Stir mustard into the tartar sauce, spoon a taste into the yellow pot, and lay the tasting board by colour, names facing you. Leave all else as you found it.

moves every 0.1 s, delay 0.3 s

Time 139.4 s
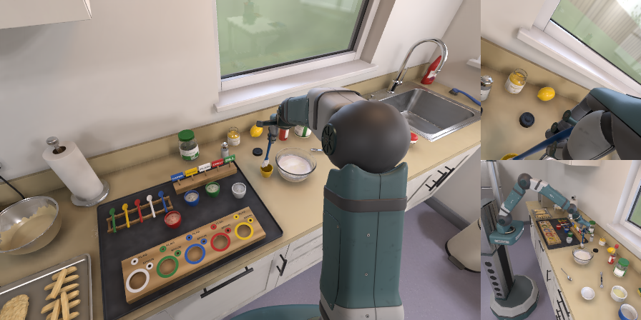C545 R531637421494600500503500600000t514535624i525551626m507544624e541549311 E498544

R500479500500500500500
R500468499
R500492500
R500522500
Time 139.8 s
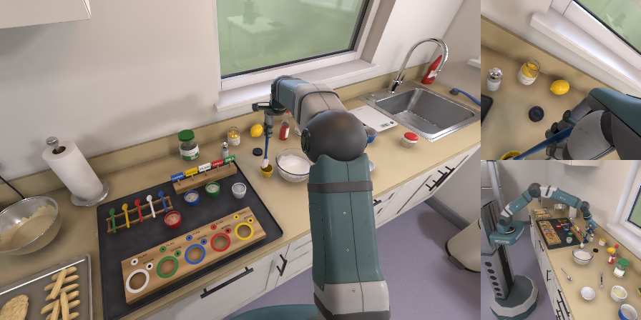C545 R529637428499598480496519598000t514535624i525551626m507544624e540560323 E498544

R500509501i497492497
R500479500
R500490499
R500524499
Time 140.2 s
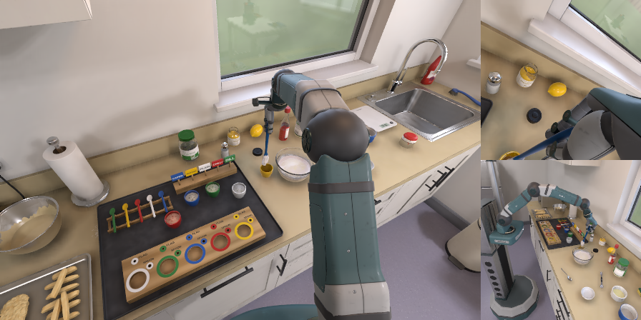C545 R529635428499598481496519598000t514535624i525551626m507544624e540560323 E498544

R500531501
R500514501
hold
hold
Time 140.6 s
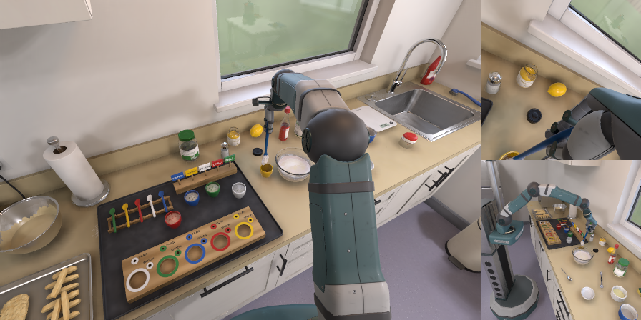C545 R529635428499598481496519598000t514536624i526550626m507544624e540560324 E498544

Rt505518493
hold
hold
R500500500
